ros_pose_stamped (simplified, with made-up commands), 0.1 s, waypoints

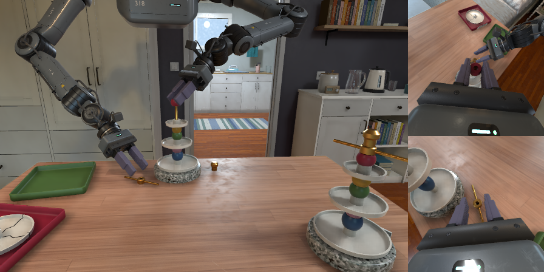R 471 -101 876, 52 56 -64, 73 -68 0, 38. L 434 20 1070, 36 -68 -64, -89 -47 0, 27. Base. Camera 1161 -49 1186, -93 20 -30, 21 98 1
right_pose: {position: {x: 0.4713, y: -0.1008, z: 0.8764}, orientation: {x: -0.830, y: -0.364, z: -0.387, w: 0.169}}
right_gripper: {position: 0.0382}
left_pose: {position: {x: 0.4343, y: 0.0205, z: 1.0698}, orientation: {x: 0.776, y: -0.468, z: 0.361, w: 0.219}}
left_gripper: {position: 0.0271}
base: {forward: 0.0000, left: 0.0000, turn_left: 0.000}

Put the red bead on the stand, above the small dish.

right_pose: {position: {x: 0.4782, y: -0.0932, z: 0.8587}, orientation: {x: -0.828, y: -0.366, z: -0.388, w: 0.172}}
left_pose: {position: {x: 0.4343, y: 0.0201, z: 1.0350}, orientation: {x: 0.776, y: -0.469, z: 0.363, w: 0.215}}
left_gripper: {position: 0.0121}
base: {forward: 0.0000, left: 0.0001, turn_left: 0.000}
